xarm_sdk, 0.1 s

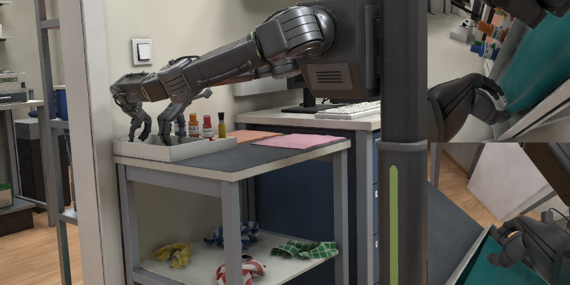R 539 190 855, 0 -3 -100, 0 100 -3, 31, tips 12 18 104, 20 61 105, 6 61 105, -8 34 55, -18 33 50. L 709 196 852, 45 5 -89, -11 99 0, 29, tips 12 -18 105, 20 -60 105, 6 -61 105, -8 -34 55, -18 -33 50. Base. Camera -671 1260 1095, 69 -71 -15, -72 -69 -5
right.set_servo_cartesian([538.8, 190.4, 854.6, -178.2, 0.3, 179.9])
right.set_gripper_position(325)
right.move_thumb(12.4, 17.7, 104.4)
right.move_index(19.7, 61.2, 105.2)
right.move_middle(5.5, 61.1, 105.3)
right.move_ring(-8.5, 33.7, 55.3)
right.move_little(-18.2, 33.3, 49.6)
left.set_servo_cartesian([708.8, 195.5, 851.7, -179.9, 26.8, -173.4])
left.set_gripper_position(311)
left.move_thumb(12.4, -18.4, 104.6)
left.move_index(20.3, -60.3, 105.5)
left.move_middle(5.6, -60.6, 105.4)
left.move_ring(-8.4, -34.3, 55.0)
left.move_little(-18.1, -33.1, 49.8)
base.move(0.0, 0.0, 0.0)

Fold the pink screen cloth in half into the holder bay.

right.set_servo_cartesian([535.3, 186.3, 883.9, -178.8, -0.1, 179.9])
right.set_gripper_position(381)
right.move_thumb(12.4, 14.2, 104.4)
right.move_index(19.7, 64.5, 105.2)
right.move_middle(5.5, 64.4, 105.3)
right.move_little(-17.5, 33.3, 49.1)
left.set_servo_cartesian([702.8, 192.8, 877.0, -180.0, 25.3, -173.5])
left.set_gripper_position(350)
left.move_thumb(12.4, -15.3, 104.6)
left.move_index(20.3, -63.6, 105.5)
left.move_middle(5.6, -63.5, 105.4)
left.move_ring(-8.4, -34.3, 55.1)
left.move_little(-17.6, -32.9, 49.4)
